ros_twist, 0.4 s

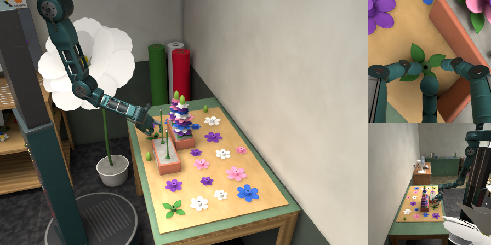R 401 -120 806, 53 2 -85, 4 -100 0, 32, tips 0 -23 146, 25 15 152, 19 -11 99. Base. Camera -255 -1265 1731, 50 67 -55, 80 -60 -1

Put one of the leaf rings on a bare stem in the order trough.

twist: {linear: {x: -0.003, y: 0.003, z: -0.030}, angular: {x: 0.00, y: 0.00, z: 0.00}}
gripper: {position: 0.033}
thumb: {thumb_x: 0.000, thumb_y: 0.001, thumb_z: -0.003}
index: {index_x: 0.000, index_y: 0.000, index_z: 0.000}
middle: {middle_x: 0.000, middle_y: 0.000, middle_z: 0.000}
cmd_vel: {linear: {x: 0.000, y: 0.000}, angular: {z: 0.000}}
